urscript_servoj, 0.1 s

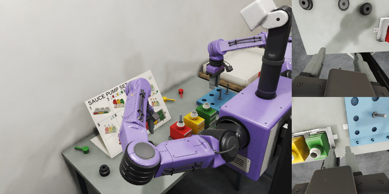R joints 133 65 58 125 -39 -104 88, 405 -241 196, 0 1 -100, -2 -100 -1, 24. L joints 153 72 42 127 -33 -111 68, 387 290 219, 0 0 -100, -26 -97 0, 68. Torso joints 717. Base. Camera -245 817 925, 63 -56 -54, -69 -72 -7
servoj([2.3193, 1.1388, 1.0126, 2.1813, -0.6765, -1.8224, 1.5438]) # right
rq_move(190) # right
servoj([2.6684, 1.2608, 0.7274, 2.2095, -0.5821, -1.9331, 1.1839]) # left
rq_move(71) # left
set_torso([0.717])
set_base([0.000, 0.000, 0.0000])

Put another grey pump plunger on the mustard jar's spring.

servoj([2.3121, 1.2803, 0.9517, 2.1193, -0.7518, -1.8810, 1.3965]) # right
rq_move(185) # right
servoj([2.6678, 1.2597, 0.7272, 2.2090, -0.5827, -1.9331, 1.1838]) # left
set_base([0.000, 0.000, -0.0004])
